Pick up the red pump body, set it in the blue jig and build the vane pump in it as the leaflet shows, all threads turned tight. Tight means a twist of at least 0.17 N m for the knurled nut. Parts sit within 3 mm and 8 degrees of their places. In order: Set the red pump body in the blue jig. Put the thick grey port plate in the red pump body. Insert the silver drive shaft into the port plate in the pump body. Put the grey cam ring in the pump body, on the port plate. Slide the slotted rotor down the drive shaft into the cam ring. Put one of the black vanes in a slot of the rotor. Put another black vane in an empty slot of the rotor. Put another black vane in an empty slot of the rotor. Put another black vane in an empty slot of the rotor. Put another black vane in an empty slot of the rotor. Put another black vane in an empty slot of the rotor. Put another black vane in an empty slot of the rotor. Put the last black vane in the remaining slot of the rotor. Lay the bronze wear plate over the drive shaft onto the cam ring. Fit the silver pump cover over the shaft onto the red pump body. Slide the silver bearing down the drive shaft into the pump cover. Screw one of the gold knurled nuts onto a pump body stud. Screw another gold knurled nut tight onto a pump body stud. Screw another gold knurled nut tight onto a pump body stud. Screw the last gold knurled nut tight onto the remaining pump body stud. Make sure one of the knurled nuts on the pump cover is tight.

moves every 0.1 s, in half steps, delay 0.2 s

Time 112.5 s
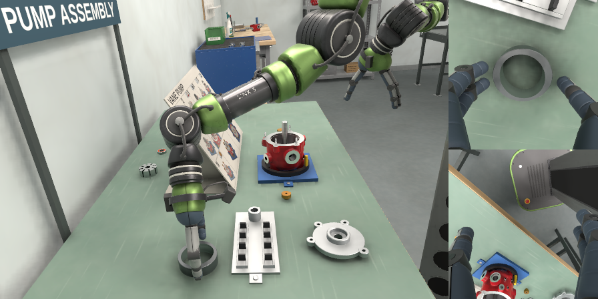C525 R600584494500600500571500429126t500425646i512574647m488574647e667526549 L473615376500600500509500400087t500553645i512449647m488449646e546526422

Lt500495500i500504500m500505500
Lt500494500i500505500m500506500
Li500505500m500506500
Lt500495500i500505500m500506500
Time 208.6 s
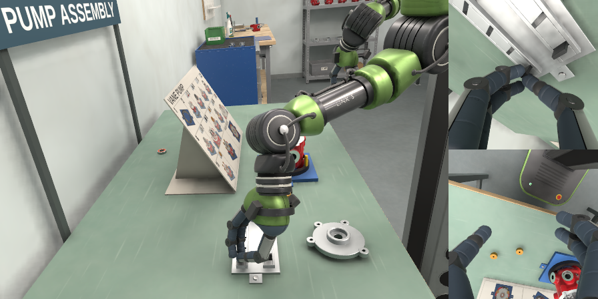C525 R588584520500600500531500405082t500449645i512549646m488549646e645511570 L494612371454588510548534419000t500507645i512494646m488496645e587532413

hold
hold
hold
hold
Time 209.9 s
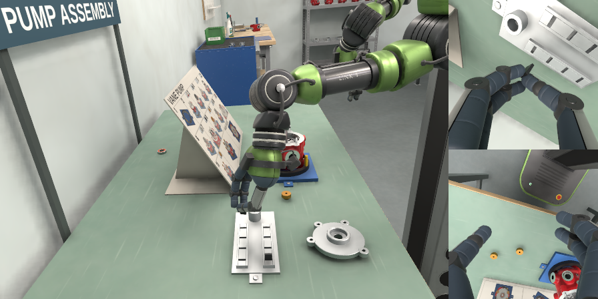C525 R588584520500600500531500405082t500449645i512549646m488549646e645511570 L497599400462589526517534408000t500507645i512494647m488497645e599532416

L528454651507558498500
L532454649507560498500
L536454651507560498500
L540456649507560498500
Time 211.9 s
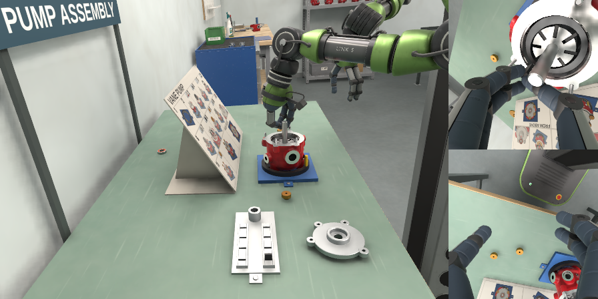C525 R588584520500600500531500405082t500449645i512549646m488549646e645511570 L530589473516587546425541448000t500507645i512494647m488497645e602531404

L498520485
L498524485
L499522489
L500518494
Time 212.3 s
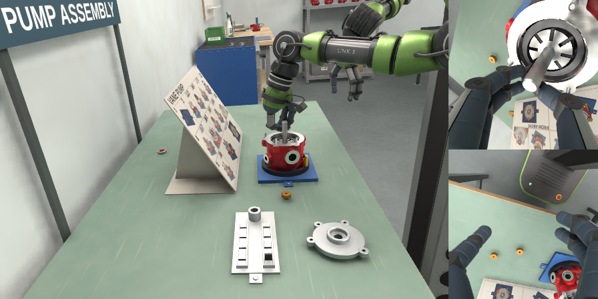C525 R588584520500600500531500405082t500449645i512549646m488549646e645511570 L529592472516587547425541448000t500507646i512494647m488497646e603531403

L501514496500498500500
hold
L501504498
hold
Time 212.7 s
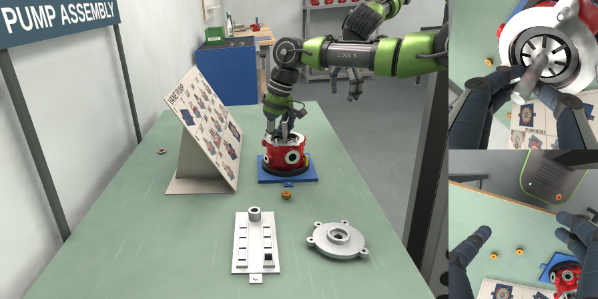C525 R588584520500600500531500405082t500449645i512549646m488549646e645511570 L529594471515587547425541448000t500507646i512494647m488497646e603531403

hold
hold
Lt500497499i500505498
Lt500499500i500502500m500501500
Lt500501500i500499500m500499500
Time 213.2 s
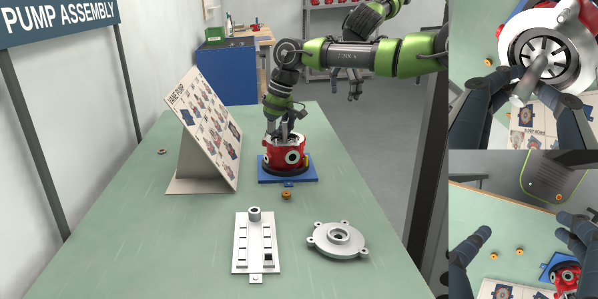C525 R588584520500600500531500405082t500449645i512549646m488549646e645511570 L529595471515587547425541448000t500507646i512494647m488497646e603531403

Lt500502500i500498500m500498500
Lt500503500i500497500m500496500
Lt500504500i500497500m500496500
hold
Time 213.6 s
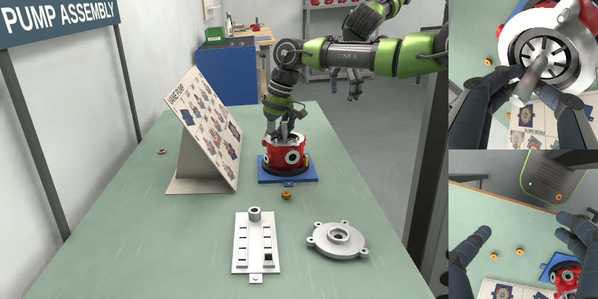C525 R588584520500600500531500405082t500449645i512549646m488549646e645511570 L529595471515587547425541448000t500509646i512492647m488495646e603531403

Li500499499m500497500
Lm500498501
Lm500498501
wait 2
L502476504
L501452508t500503499i500497500m500496500
L500430516
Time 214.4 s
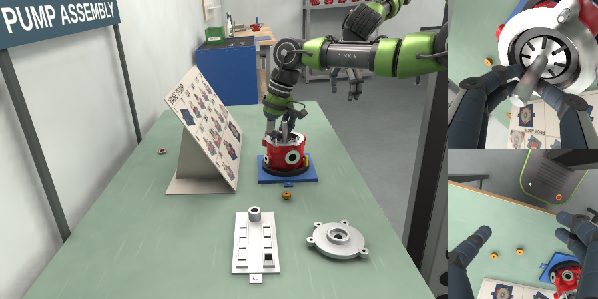C525 R588584520500600500531500405082t500449645i512549646m488549646e645511570 L529594471515587547425541448005t500512646i512490646m488490646e603531403

L495420512502494501500t500502500m500497500
L479418487503474503500
L463424452505452504500
L454454404502436504500
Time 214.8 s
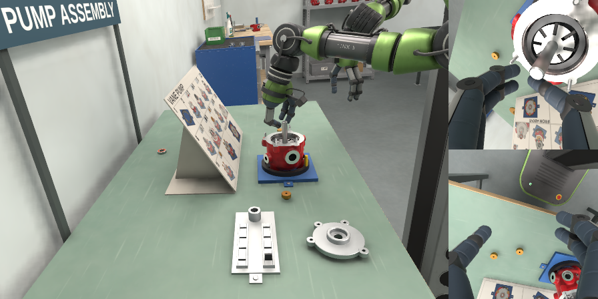C525 R588584520500600500531500405082t500449645i512549646m488549646e645511570 L529583473514587547426541446011t500515645i512487646m488487646e602531403

L453486369500430503500
L461518347497430500500
L466536338496432502500
L472548338494434500500
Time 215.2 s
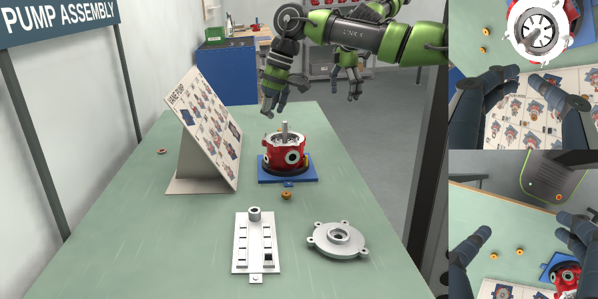C525 R588584520500600500531500405082t500449645i512549646m488549646e645511570 L521576458495586550448540425011t500515646i512487646m488486647e610529404

L473556339493438502500
L475560340493438502500
L476562339493440502500
L477562337493440502500
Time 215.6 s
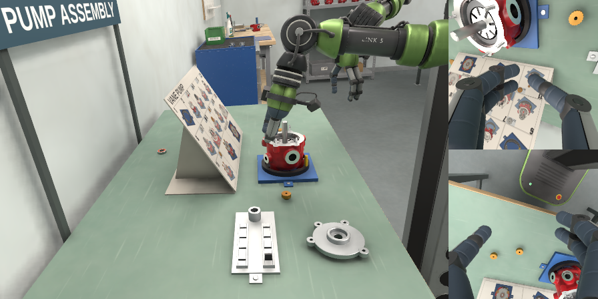C525 R588584520500600500531500405082t500449645i512549646m488549646e645511570 L515584431477587543479539410011t500515646i512487646m488486647e617528411

L477562337493440502500
L479564338493442502500
L478564340496442502500
L478562348496444502500
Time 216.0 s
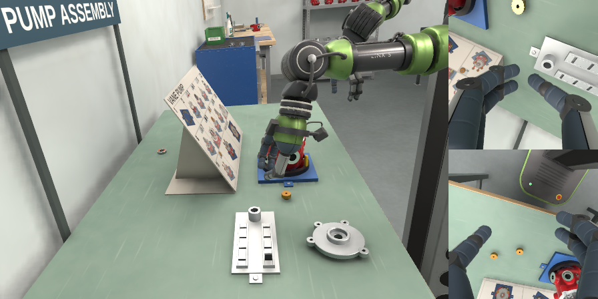C525 R588584520500600500531500405082t500449645i512549646m488549646e645511570 L511594404464588530511536407011t500515646i512487646m488486647e613529419

L480556358496448502500
L486546385494458500500
L490534414494470500500
L494520449497482500500
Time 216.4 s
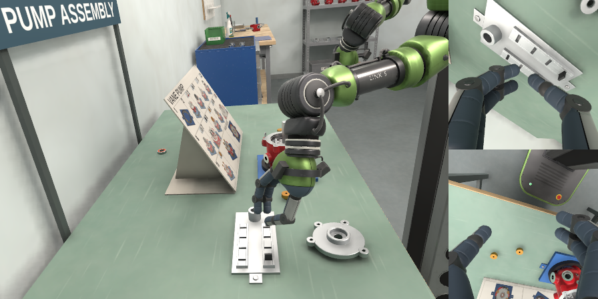C525 R588584520500600500531500405082t500449645i512549646m488549646e645511570 L508604379455588517538536415011t500515646i512487646m488486647e601531420

hold
L499502492
hold
L501500498
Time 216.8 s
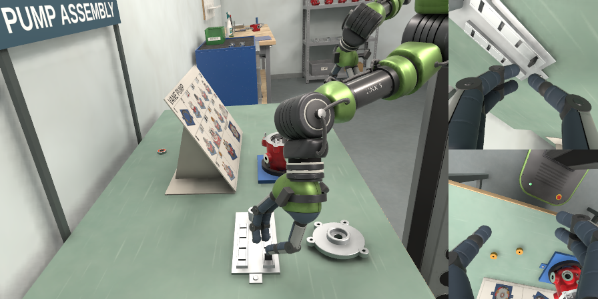C525 R588584519500600500531500405082t500449645i512549646m488549646e645511570 L507607370454588511547535419011t500515646i512487646m488486647e598532419

hold
L500506500
L500518500
L500528500
L500532500
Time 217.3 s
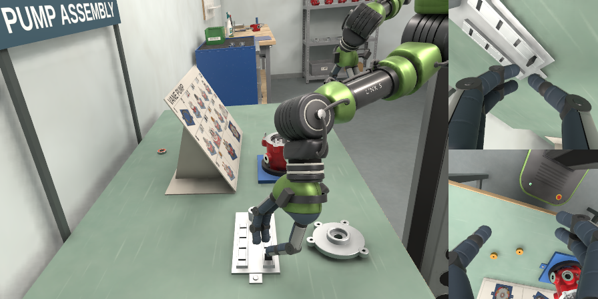C525 R588584520500600500531500405082t500449645i512549646m488549646e645511570 L507608370454588511547534419011t500515646i512487646m488486647e598532419

L500528500
hold
hold
hold
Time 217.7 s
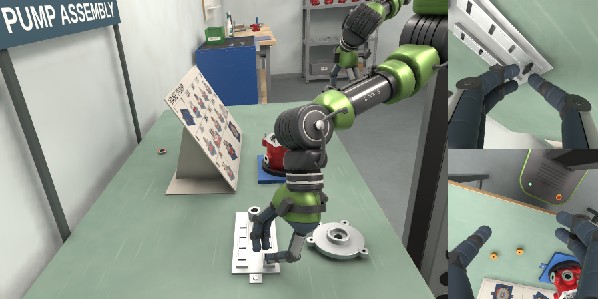C525 R588584520500600500531500405082t500449645i512549646m488549646e645511570 L507613370454588511547534419011t500515646i512487646m488486647e596532418

Lt500495500i500505500m500505500
hold
Lt500495500i500505500m500505500
Lt500495500i500505500m500505500
Lt500496500i500505500m500505500
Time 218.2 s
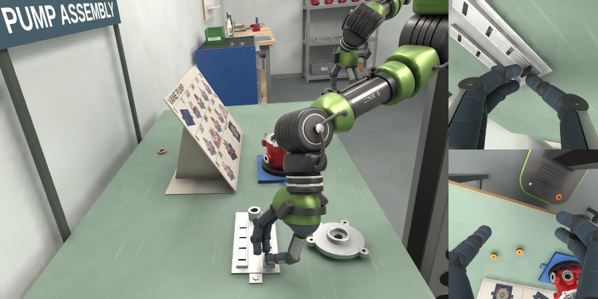C525 R588584520500600500531500405082t500449645i512549646m488549646e645511570 L507613370454588510547534419002t500510645i512491647m488490647e596532418

Lt500498499i500502499m500502499
L501496498t500496497i500504497m500502498
L501490498
L501484498t500495498i500505498m500503499
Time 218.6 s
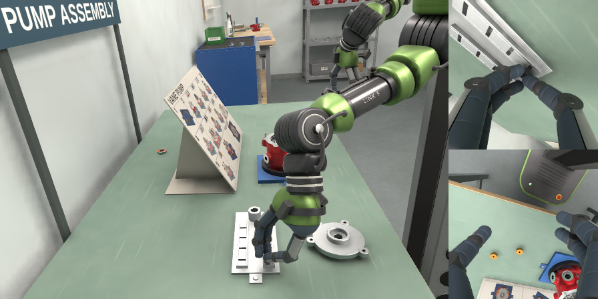C525 R588584520500600500531500405082t500449645i512549646m488549646e645511570 L507613370454588511547534419000t500507645i512493647m488495646e596532418

L500480500
L500482500t500496499
Li500506498
hold
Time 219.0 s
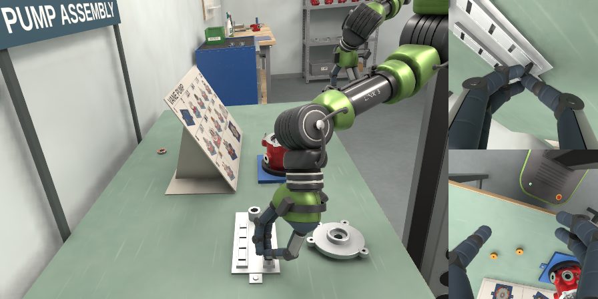C525 R588584520500600500531500405082t500449645i512549646m488549646e645511570 L507611370454588510547534419000t500506645i512493646m488496645e597532418

hold
hold
L501492520500508500500
L504482544500520500500
L510470577501538498500
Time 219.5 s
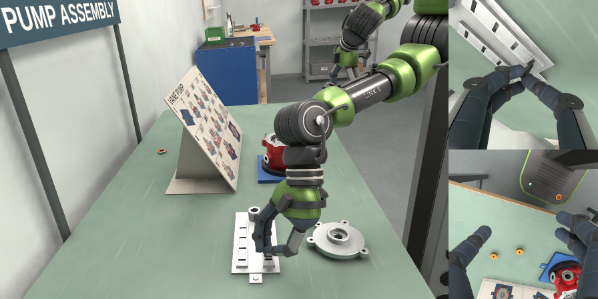C525 R588584520500600500531500405082t500449645i512549646m488549646e645511570 L506610370454588511547534419000t500506645i512493646m488496645e597532418

L511458603501552498500
L514450624504562498500
L517446636504568498500
L517446642506572500500
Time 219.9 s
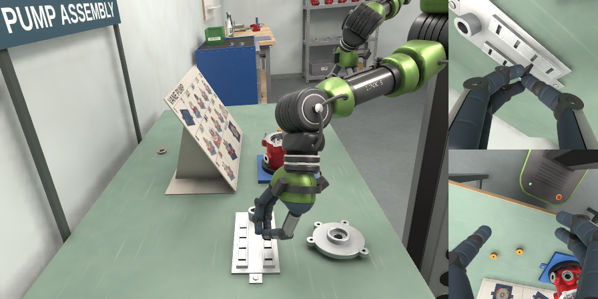C525 R588584520500600500531500405082t500449645i512549646m488549646e645511570 L508605383458588520529534410000t500506645i512493646m488496645e605531420

L516446646506576500500
L516448646506576500500
L517448648506576500500
L517448648507576501500
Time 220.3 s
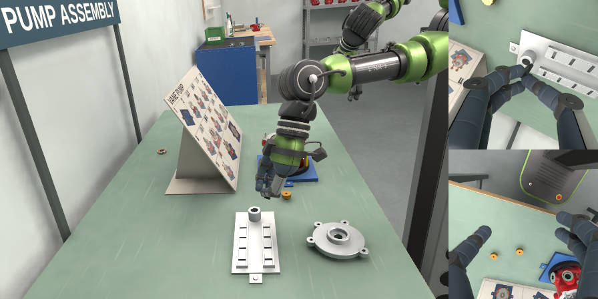C525 R588584520500600500531500405082t500449645i512549646m488549646e645511570 L510596408471588537491536407000t500506645i512493646m488496645e613529417

L520448647507576501500
L522450649507578501500
L523450650507578501500
L526452650507582501500
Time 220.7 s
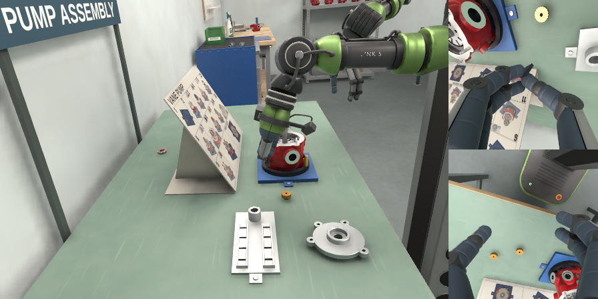C525 R588584520500600500531500405082t500449645i512549646m488549646e645511570 L513587433489587548453538420000t500506645i512493646m488496645e613529411

L533456648507584501500
L541464642507586501500
L553476628504590501500
L566496597500592500500
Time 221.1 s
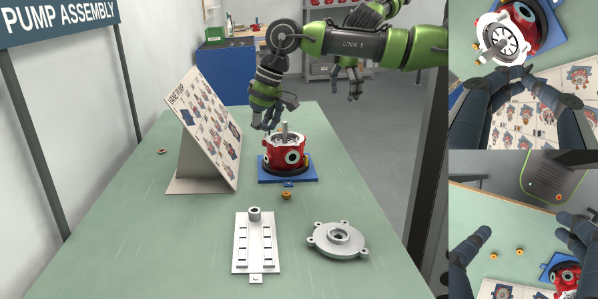C525 R588584520500600500531500405082t500449645i512549646m488549646e645511570 L518579458512586549422539451000t500506645i512493646m488496645e604531407

L577514564496592499500
L573534526493582499500
L558548500493566499500
L536556489494542500500
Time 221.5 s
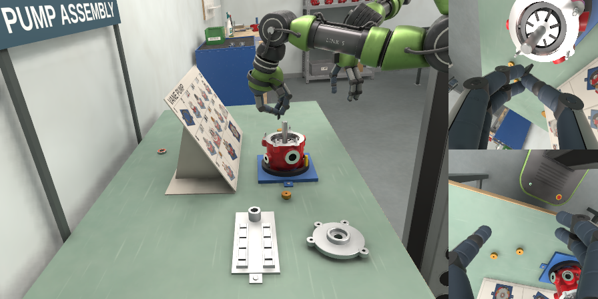C525 R588584520500600500531500405082t500449645i512549646m488549646e645511570 L531580473537587533408539501000t500506645i512493646m488496645e599532407

L516554488
L504536493500508500500
hold
hold
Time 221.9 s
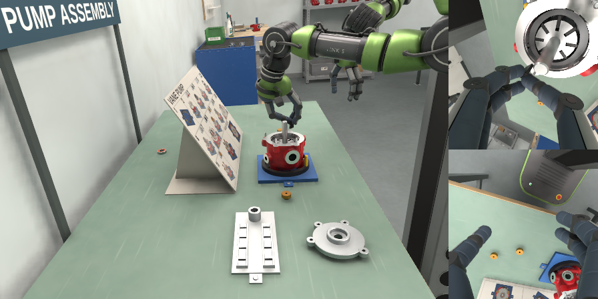C525 R588584520500600500531500405082t500449645i512549646m488549646e645511570 L536589472542588523410539517000t500506645i512493646m488496645e599532407

hold
L501500498
hold
L498506496500498500500
L491516489
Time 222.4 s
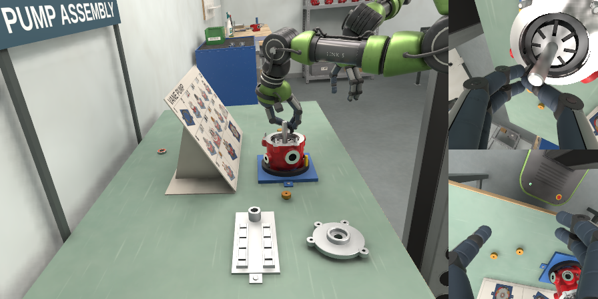C525 R588584520500600500531500405082t500449645i512549646m488549646e645511570 L536589472543587523410539518000t500506645i512493646m488496645e599532407

L486524488498496499500
L489524491
L494520495
L498516496
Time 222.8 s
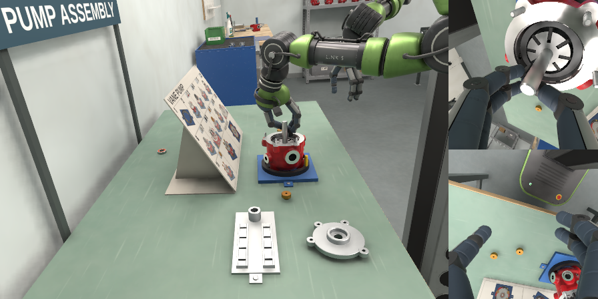C525 R588584520500600500531500405082t500449645i512549646m488549646e645511570 L534592470543587524410540516000t500506645i512493646m488496645e598532408

L500512497
hold
hold
hold
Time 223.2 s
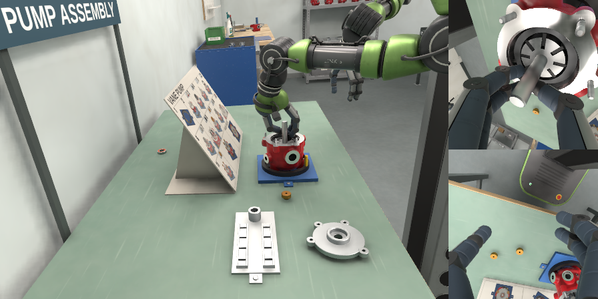C525 R588584520500600500531500405082t500449645i512549646m488549646e645511570 L534595470543587523410540516000t500506645i512493646m488496645e598532408

hold
Lt500498500i500503499m500501500
Lt500501500i500501500m500501500
Lt500501500i500498500m500498500
Lt500503500i500497500m500497500
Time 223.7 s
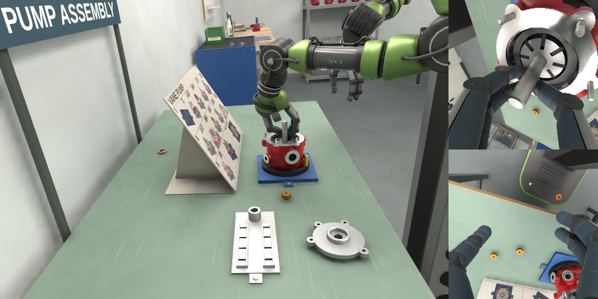C525 R588584520500600500531500405082t500449645i512549646m488549646e645511570 L534595470543587523410540516000t500507645i512493647m488496646e598532408

Lm500496500
hold
Lt500502500m500497501
hold
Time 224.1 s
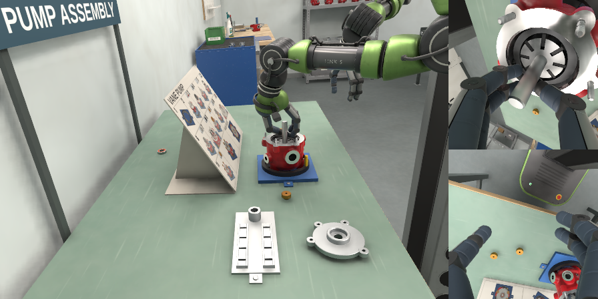C525 R588584520500600500531500405082t500449645i512549646m488549646e645511570 L534595470543587523410540516001t500510645i512490647m488492646e598532408

Lm500498501
Lt500501500
hold
Lm500499500
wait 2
L506478502
L515456507500498503500t500504500i500496500m500496500
L524438513493494515500t500512500i500487500m500487500
L531436513484486531500t500520500i500480500m500480500
